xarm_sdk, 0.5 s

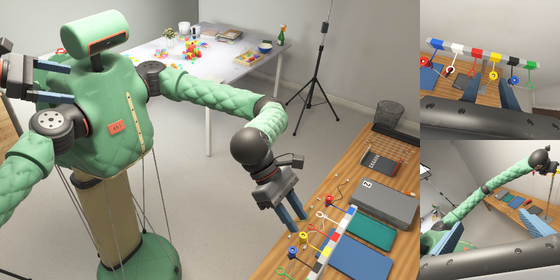R 346 -291 1696, 46 80 -39, 81 -55 -18, 110. L 917 -149 1455, 70 -4 -71, -7 -100 0, 36. Camera 1032 -656 2061, -46 64 -61, 81 58 0
right.set_servo_cartesian([346.3, -290.6, 1696.1, -155.4, -64.7, 33.3])
right.set_gripper_position(850)
left.set_servo_cartesian([916.9, -149.1, 1455.4, -179.7, -44.5, -4.0])
left.set_gripper_position(277)

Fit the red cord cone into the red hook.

right.set_servo_cartesian([347.0, -289.2, 1696.2, -155.6, -64.7, 33.5])
left.set_servo_cartesian([920.0, -55.5, 1459.9, -180.1, -44.0, -3.7])
